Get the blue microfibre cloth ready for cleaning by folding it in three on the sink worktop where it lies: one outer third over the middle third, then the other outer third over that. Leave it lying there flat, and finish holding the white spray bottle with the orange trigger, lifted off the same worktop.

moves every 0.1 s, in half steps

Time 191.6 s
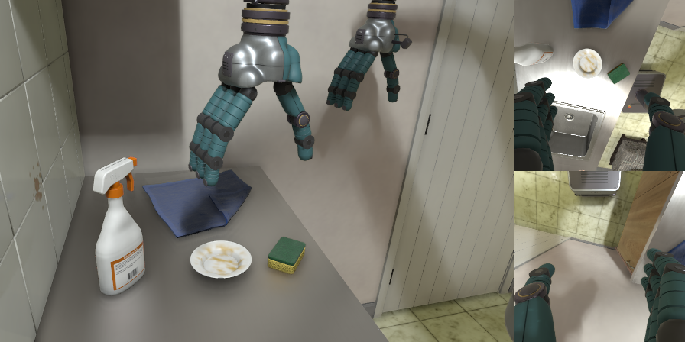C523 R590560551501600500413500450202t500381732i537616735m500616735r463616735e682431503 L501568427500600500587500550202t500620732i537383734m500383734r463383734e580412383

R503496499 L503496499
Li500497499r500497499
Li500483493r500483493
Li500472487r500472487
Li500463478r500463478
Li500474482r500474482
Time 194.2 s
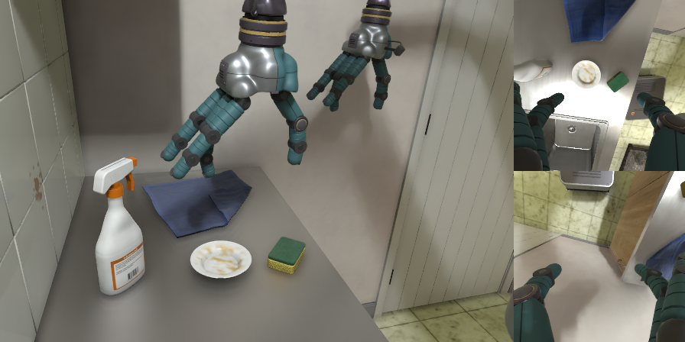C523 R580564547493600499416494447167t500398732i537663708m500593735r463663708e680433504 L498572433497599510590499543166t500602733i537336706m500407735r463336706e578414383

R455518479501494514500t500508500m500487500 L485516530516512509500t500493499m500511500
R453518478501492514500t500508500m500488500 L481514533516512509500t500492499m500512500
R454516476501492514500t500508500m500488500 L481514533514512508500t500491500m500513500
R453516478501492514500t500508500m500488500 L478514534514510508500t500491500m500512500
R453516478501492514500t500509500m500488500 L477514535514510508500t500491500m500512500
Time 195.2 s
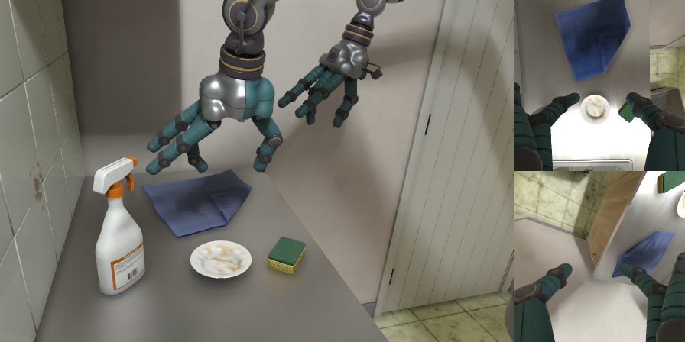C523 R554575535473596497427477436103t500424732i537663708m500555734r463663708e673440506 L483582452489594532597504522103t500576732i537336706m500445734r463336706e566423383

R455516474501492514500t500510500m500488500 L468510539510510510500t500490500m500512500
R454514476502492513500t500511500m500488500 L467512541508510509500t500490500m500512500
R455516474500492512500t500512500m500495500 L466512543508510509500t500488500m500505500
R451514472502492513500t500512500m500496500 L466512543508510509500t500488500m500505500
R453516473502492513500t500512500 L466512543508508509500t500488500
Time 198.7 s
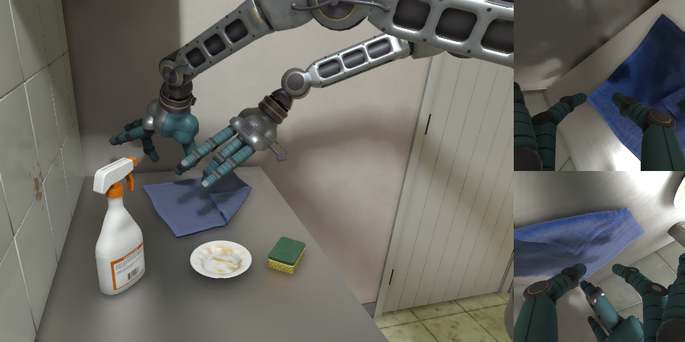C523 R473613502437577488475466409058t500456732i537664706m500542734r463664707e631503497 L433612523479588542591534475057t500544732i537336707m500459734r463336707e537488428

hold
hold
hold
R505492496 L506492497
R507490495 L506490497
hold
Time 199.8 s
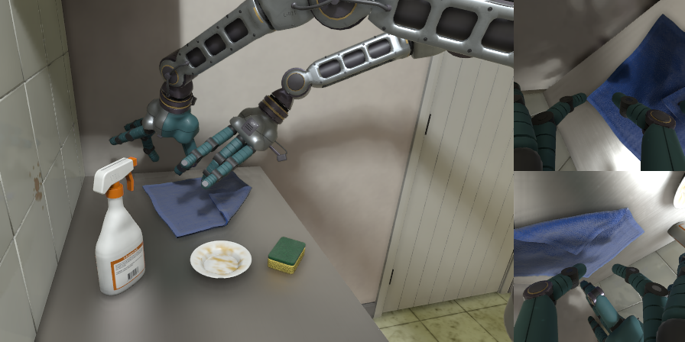C523 R473613502437577488475466409058t500456732i537664706m500542734r463664707e631503497 L433613523478588542591534475057t500544732i537336707m500459734r463336707e537489428

R490542501 L489544503
R489544503 L489550503
R494538503 L493542500
R499526502501500503500 L498530499
R503516499 L501516498
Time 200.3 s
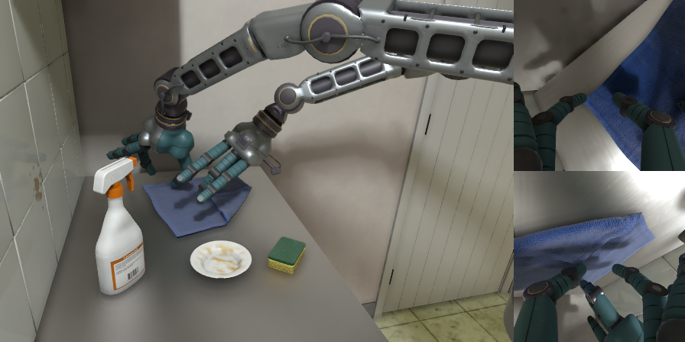C523 R470624502438577488475466409058t500456732i537664706m500542734r463664707e628516493 L430624524479589541591533475057t500544732i537336707m500458734r463336707e536503430

R505508499 L504510500
R505502499
R505498499
Lt500501500
L504498498
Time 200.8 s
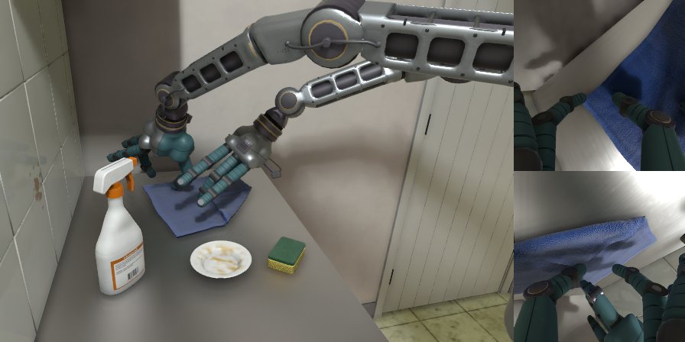C523 R470626502437577488476466409057t500456732i537664706m500542734r463664707e628518493 L430627524479588542591534475057t500544732i537336707m500458734r463336707e536505431

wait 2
Lt500502500
R505494499
Rt500499500
L505498499
hold
Lt500502501
R504496498
R504500498 L505500499
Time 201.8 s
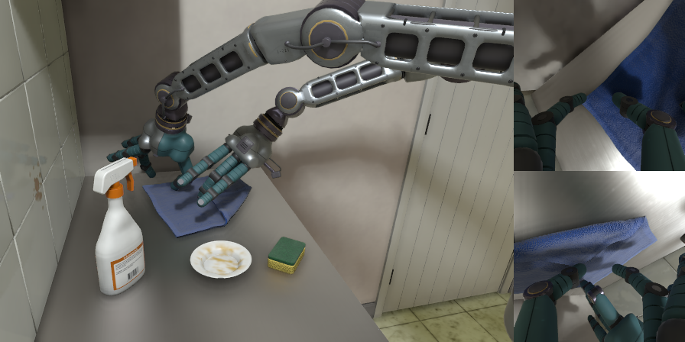C523 R470626502437577488476466409057t500456732i537664706m500542734r463664707e628518493 L430627524479588542591534475057t500544732i537336707m500458734r463336707e536505431

R505502499 L505502499
Lt500502501
hold
hold
R509496496
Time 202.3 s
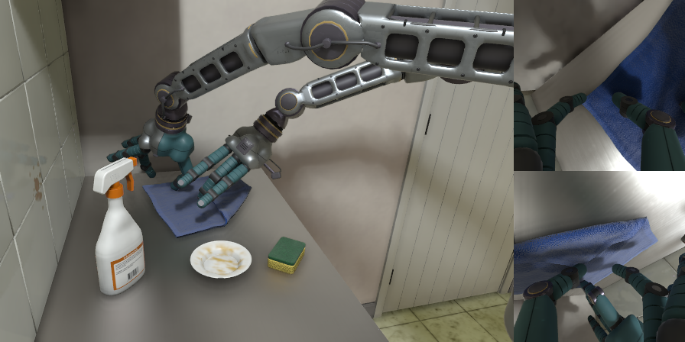C523 R470626503437577488476466409057t500456732i537664706m500542734r463664707e628518493 L430627524479588542591533475057t500544732i537336707m500458734r463336707e536505431

R515496495
R521494491
R528496488t500498500 Lt500503501
R533496487
R537496489
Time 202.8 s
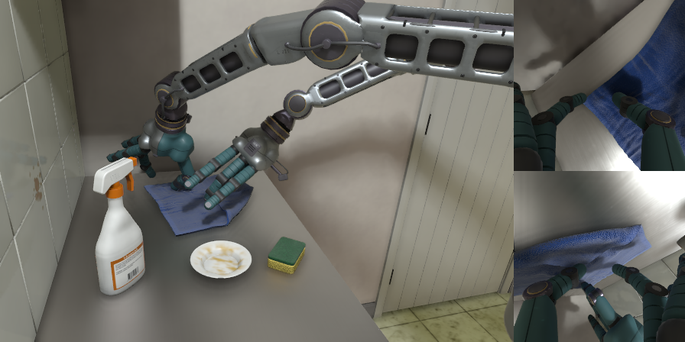C523 R475626501437577489475466409057t500456731i537664706m500542734r463664707e631511498 L430627524479588542591533475057t500544732i537336707m500458734r463336707e536505431

R532496488t500498501
R526496492
R516496493t500499501
R508496498
Lt500503501
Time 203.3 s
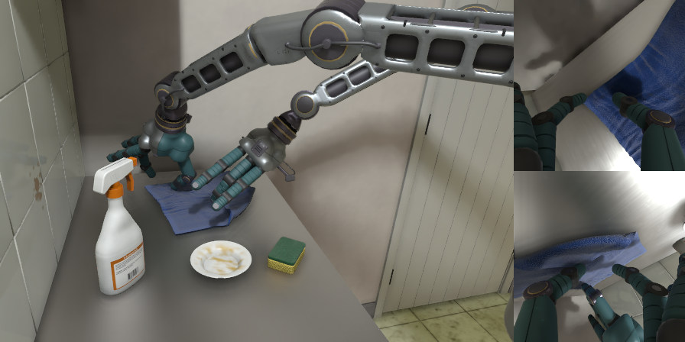C523 R480626499437577488476466409058t500455732i537664706m500542734r463664707e633505501 L430627524479588542591533475057t500544732i537336707m500458734r463336707e536505431

hold
hold
R509496496
R516496493t500499500
R526496492t500500499
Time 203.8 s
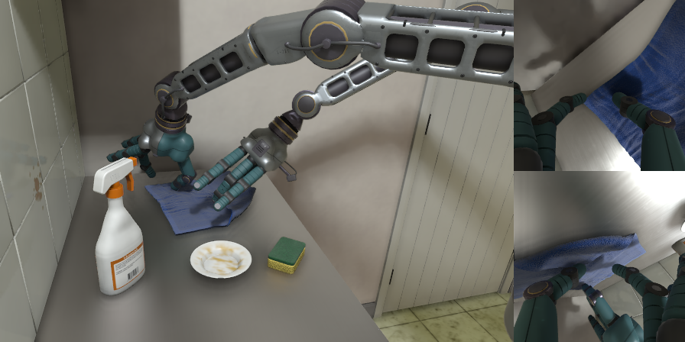C523 R482626499437577488476466409058t500455732i537664706m500542734r463664707e634504501 L430627524479588542591533475058t500544732i537336707m500458734r463336707e536505431

R532496488
R537496489
R538496487
R532496488t500500501
R525496489
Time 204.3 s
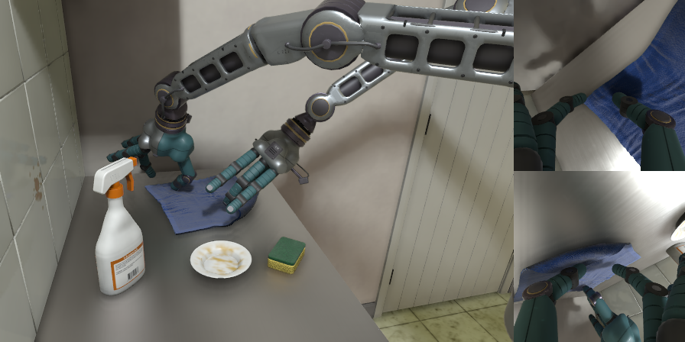C523 R490626496437576488475466409057t500456732i537664706m500542734r463664707e637496504 L430627524479588542591533475058t500544732i537336707m500458734r463336707e536505431

R515496495
hold
hold
Rt500499500
hold
R509496496
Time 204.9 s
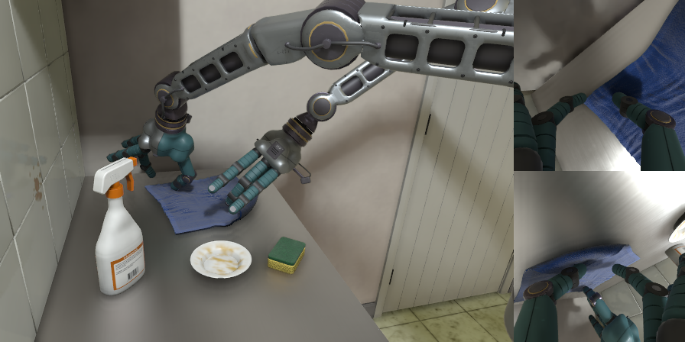C523 R491626496437577488475466409057t500456732i537664706m500542734r463664707e638495504 L430627524479588542591533475058t500544732i537336707m500458734r463336707e536505431

R517496494
R529496489
R539496488 Lt500504500
R547496486
R551498483
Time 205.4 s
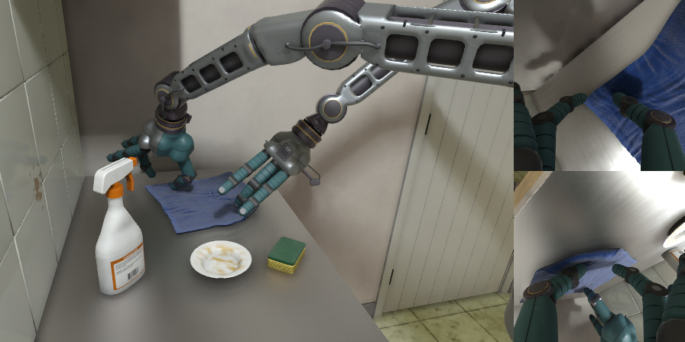C523 R498626494437577488475466409058t500456732i537664706m500542734r463664707e640488505 L430627524479588542591533475058t500544732i537336707m500458734r463336707e536506431

R549498482
R547496483 Lt500503501
R543490486
R538480487
R535470488
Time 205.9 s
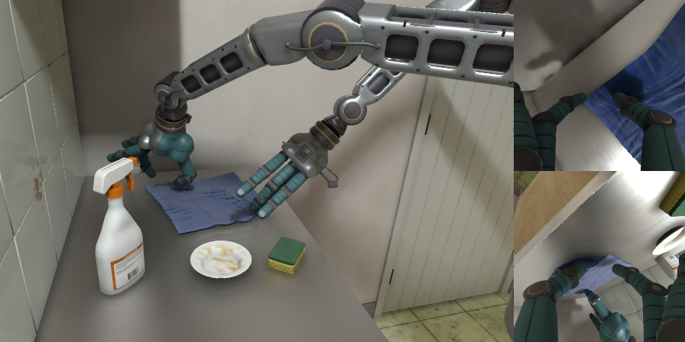C523 R509625490436576489475466409058t500455732i537664706m500542734r463664707e643477504 L430627524479588542591533475058t500545731i537336707m500458734r463336707e536506431

R535460488
R532452488 Lt500503502
R529450489
R523456492
R515466495
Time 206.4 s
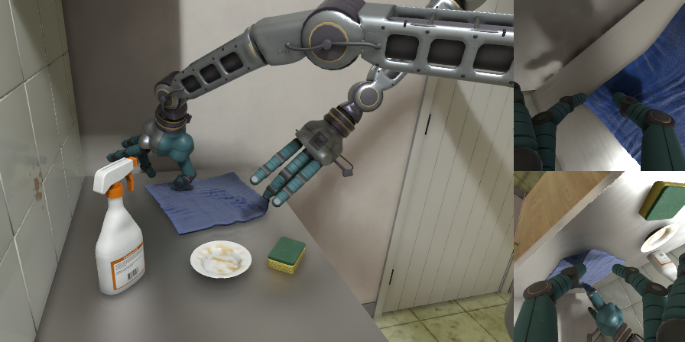C523 R517614487437577489475466409058t500455732i537664706m500542734r463664707e648465503 L430627524479588542591533475058t500544732i537336707m500458734r463336707e536506431

R506480497
hold
hold
hold
hold
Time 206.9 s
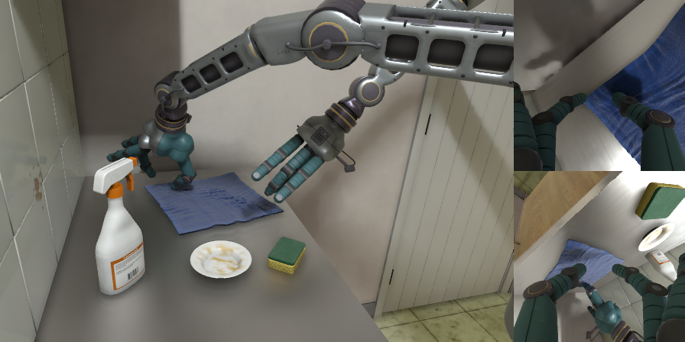C523 R518612487437577488475466409058t500455732i537664706m500542734r463664707e649463503 L430627524479588542591533475058t500544732i537336707m500458734r463336707e536506431

Lt500504500
hold
R502498501
hold
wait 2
L505494499t500503501
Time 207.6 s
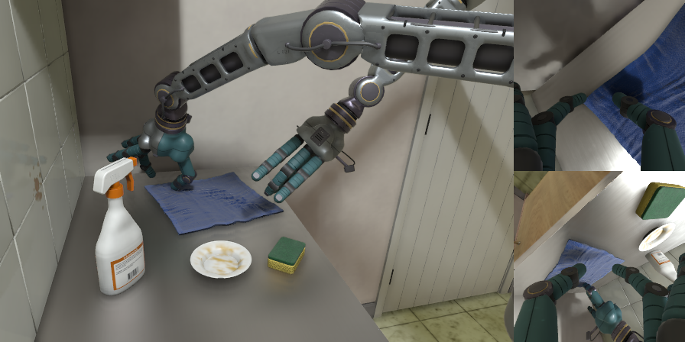C523 R518612487437577488475466409058t500455732i537664706m500542734r463664707e649464503 L430627524479588542591534475058t500545732i537336707m500458734r463336707e536505431

L506486497
R502496501498504496500 L509482492500494496500
R503496502496508491500 L511478485501488491500
R502498504495512485500 L511474476502482485500t500499500
R504500505492516482500 L516474468503478479500t500498499
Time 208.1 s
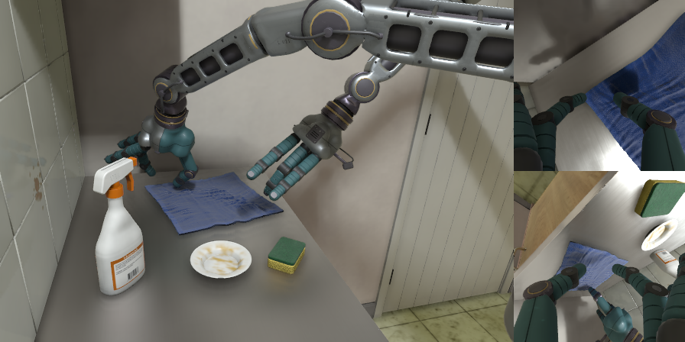C523 R518613488443581489467465413058t500455732i537664706m500542734r463664707e648463501 L431623520481590540595526485060t500547732i537336707m500458734r463336707e536501430

R504500505491518479500 L517476463502476476500
R506498506493518480500 L518474464501474475500
R506496506495518481500 L517472466498474476500t500499500
R508498507495520481500 L520474465496474475500
R507498504495522481500 L520478465495474476500
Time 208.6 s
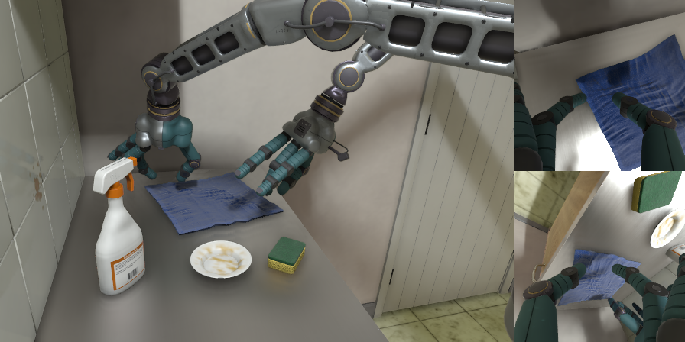C523 R519614490456590492446466423058t500455732i537664706m500542734r463664707e643462494 L435618511492592537599505510058t500545732i537336707m500458734r463336707e535497427

R505498503497522482500 L521480464495474476500
R506498501498520483500 L520480465492474477500
R506498501501520482500e460510445 L519480463491474479500
R506498501501522482500 L524482463489472480500
R504498500502522485500 L525484461488472481500
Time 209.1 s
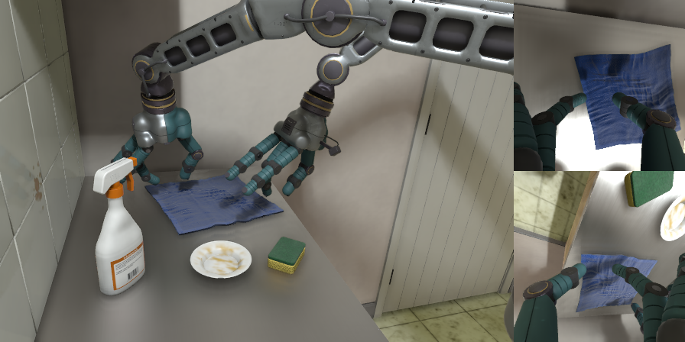C523 R520615491470595497427475436058t500455732i537664706m500542734r463664707e635462482 L440614502501595530593488535058t500545732i537336707m500458734r463336707e535496427

R503498502502522485500 L525486461487474483500
R503500502504522486500 L527490460485474482500
R499500502504522486500 L528494459484472484500
R497502501505522487500 L530496455483472486500
R497502501506524490500 L533498454480474486500
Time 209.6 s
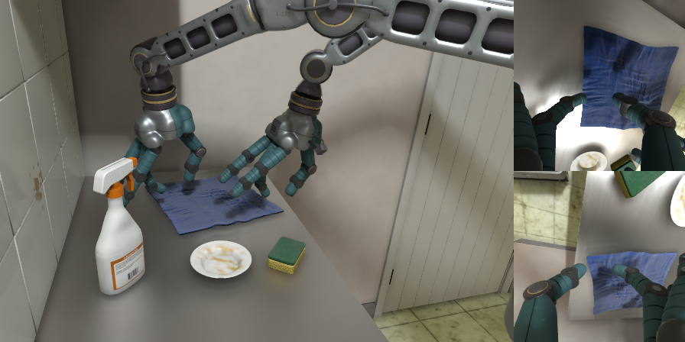C523 R520616492483598503413486453058t500455732i537664706m500542734r463664707e628466471 L446614491508598519578482560058t500545732i537336707m500458734r463336707e536493427

R494502499506524490500 L536500454479474488500
R490504501508522491500 L538506455478474490500
R487504502507520492500 L537508452477474491500
R484506500508520493500 L541512450477474491500
R483508502508522493500 L542514451476474493500
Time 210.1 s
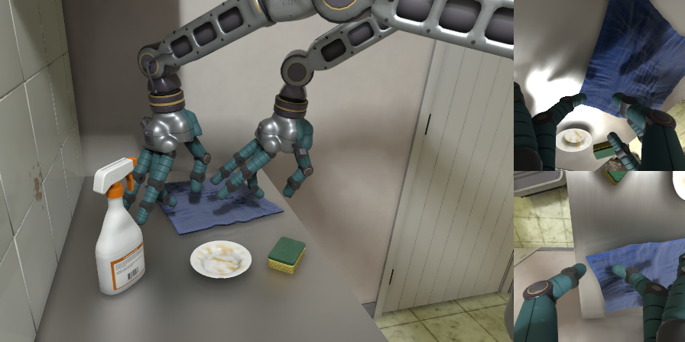C523 R517618493493599511404496471058t500455732i537664706m500542734r463664707e620476461 L455617479513599504559489580058t500545732i537336707m500458734r463336707e538488430

R482508499509518496500 L539516453478478494500e503520515
R482506499508514498500 L534514462480484495500e503526515
R488504500507510500500 L528510468483488497500e503524515
R491502499504508500500 L520506477487492499500e500524512
L514502487e498526508
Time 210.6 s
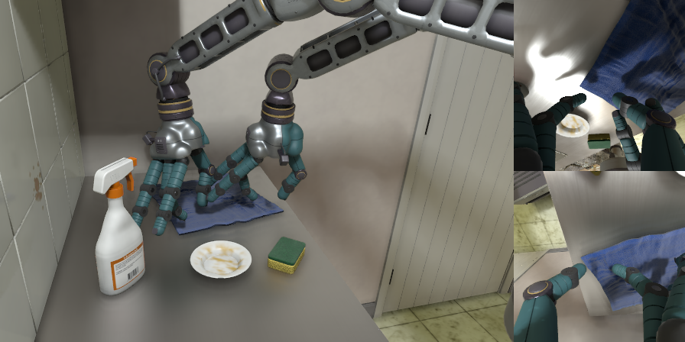C523 R513620494498599516402501483058t500455732i537664706m500542734r463664707e615488455 L461621470515599493547499588058t500545732i537336707m500458734r463336707e540485433

Le496528507
hold
R503494499 L503494499500500500500
R503498499 L503496499500498500500
R504510505497500501500 L498508499500492500500
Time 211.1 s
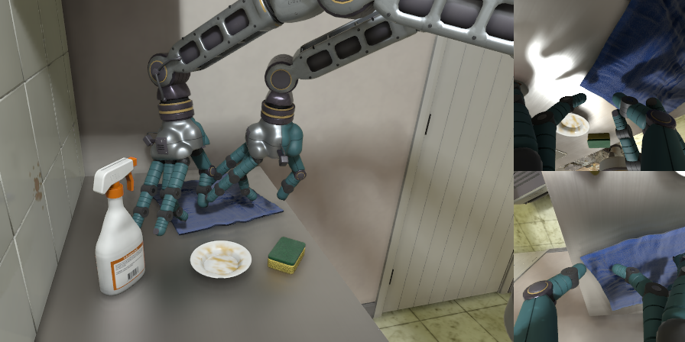C523 R513620494497599517402500483058t500455732i537664706m500542734r463664707e615488455 L461621470515598492547500588058t500545732i537336707m500458734r463336707e540486433

R507522508493502500500 L494520499499488497500
R507532511489504498500 L491530499499484497500
R506534510489504498500 L493534500501484498500
R506532506491502499500 L497528498500488500500
R507522504 L501520498500494500500
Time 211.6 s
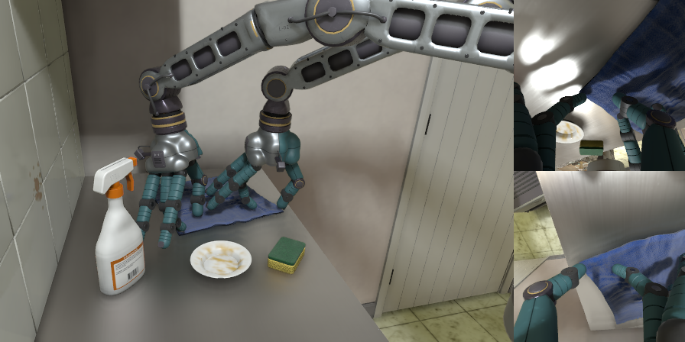C523 R513628496499600509401501485058t500455732i537664706m500542734r463664707e615498461 L458629470518598493536500593058t500545732i537336707m500458734r463336707e538498433

R505514499 L503510499
R505506499 L504506498
hold
R504504500t500501500
hold
